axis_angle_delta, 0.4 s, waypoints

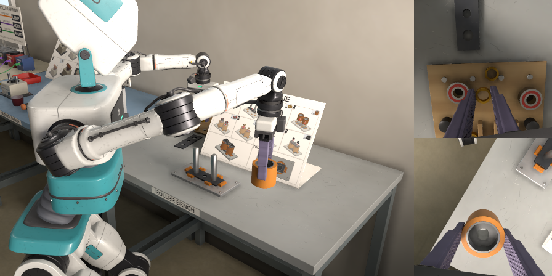R 564 -117 969, 0 0 -100, 34 94 0, 69. L 412 582 855, 1 1 -100, -88 48 0, 28. Base. Camera 358 -1155 1519, 4 92 -40, 100 -4 1

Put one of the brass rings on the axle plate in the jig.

right position: 0.5 -0.3 0.0; rotation: -0.59 -0.55 -0.59 0.8; gripper: 5.9
left position: -5.7 -13.8 3.7; rotation: -0.04 0.02 1.00 13.3; gripper: 0.0
base: 0.0 0.0 0.0
